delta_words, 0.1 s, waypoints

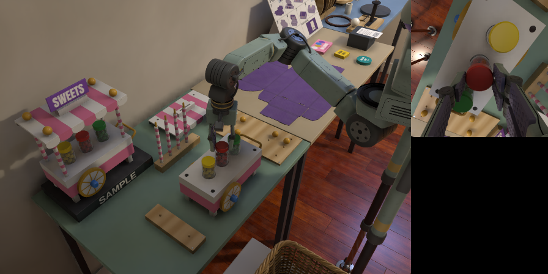R 28 740 812, 0 100 0, -99 0 16, 40. Base. Camera 936, -2 66 75, 100 3 0

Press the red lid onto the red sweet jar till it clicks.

R down 4 away 1 tipaway 0 close 39 B500500500
